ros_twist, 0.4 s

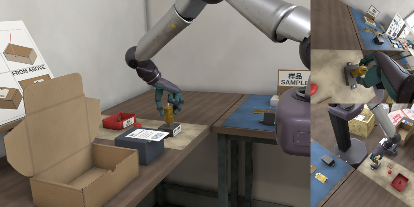R 555 -283 86, 0 0 -100, -70 -71 0, 32, tips 14 21 124, 25 68 126, 6 68 125, -10 43 56, -22 42 51. Base. Camera 93 828 431, 41 -88 -25, -91 -41 -6

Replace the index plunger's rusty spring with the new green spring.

twist: {linear: {x: 0.005, y: -0.002, z: 0.000}, angular: {x: 0.01, y: -0.01, z: 2.04}}
gripper: {position: 0.037}
thumb: {thumb_x: -0.001, thumb_y: 0.005, thumb_z: 0.000}
index: {index_x: -0.002, index_y: 0.002, index_z: -0.002}
middle: {middle_x: 0.000, middle_y: 0.006, middle_z: 0.000}
ring: {ring_x: 0.001, ring_y: -0.003, ring_z: 0.012}
little: {little_x: 0.000, little_y: -0.004, little_z: 0.011}
cmd_vel: {linear: {x: 0.000, y: 0.000}, angular: {z: 0.000}}
